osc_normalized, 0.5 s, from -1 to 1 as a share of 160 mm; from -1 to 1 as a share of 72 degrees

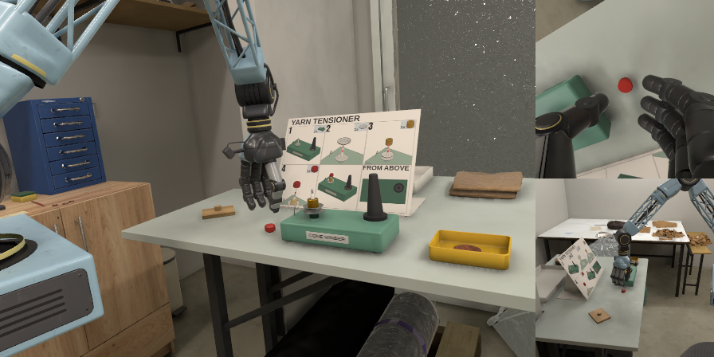R 674 129 82, 0 0 -100, 27 96 0, 42, tips 0 -34 176, 30 31 178, 0 32 178, -30 31 178. Camera 43 -577 321, 66 73 -19, 72 -68 -10

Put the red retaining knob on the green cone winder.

[-0.005, 0.006, -0.068, -0.001, 0.001, 0.003, 0.45, 0.000, 0.000, 0.000, 0.000, 0.000, 0.000, 0.000, -0.009, 0.001, 0.000, 0.000, 0.000]
